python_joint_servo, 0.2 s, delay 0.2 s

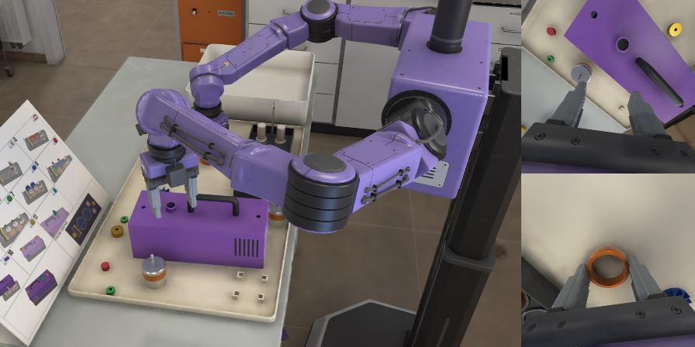R joints 90 5 71 62 74 87 -48, 566 6 889, 0 0 -100, 98 -21 0, 56. L joints 133 70 47 105 71 103 -47, 475 372 1037, 0 -1 -100, -69 -72 1, 61. Torso joints 786. Base. Camera 66 1076 1742, 25 -75 -62, -94 -33 2
right.servo_j([1.568, 0.086, 1.233, 1.082, 1.291, 1.512, -0.831])
right.gripper.move(0.056)
left.servo_j([2.322, 1.223, 0.823, 1.835, 1.239, 1.793, -0.813])
left.gripper.move(0.061)
torso.move(0.786)
base.move(0.000, 0.000, 0.000)

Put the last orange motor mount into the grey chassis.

right.servo_j([1.681, 0.203, 1.254, 1.322, 1.292, 1.565, -0.746])
right.gripper.move(0.051)
left.servo_j([2.163, 1.212, 0.785, 1.644, 1.284, 1.597, -0.946])
